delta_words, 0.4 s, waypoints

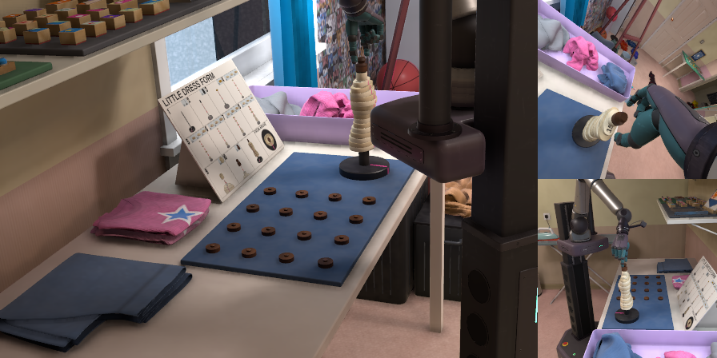R 196 457 1926, 0 100 0, 50 0 87, 40, tips 15 9 124, 15 84 126, 6 43 74, -10 40 66, -21 39 59. Base. Camera 783, -3 37 93, 100 7 0

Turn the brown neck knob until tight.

R left 36 up 27 near 62 tipaway 0t500500500i500500500m500500500l500500500
